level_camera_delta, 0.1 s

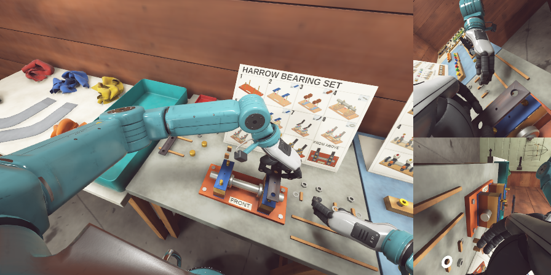R 340 495 175, 22 65 72, -95 -3 32, 46, tips 15 16 124, 21 77 125, 4 78 125. L 197 453 254, 2 100 3, -94 1 34, 14, tips 18 -26 107, 17 -66 108, 6 -44 63. Base. Camera 564, 0 75 66, 100 0 0

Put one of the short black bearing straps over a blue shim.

R500500500500500500501t500500500i500499500m500500500 L500502500500500500486t500490495i502511495m500500500
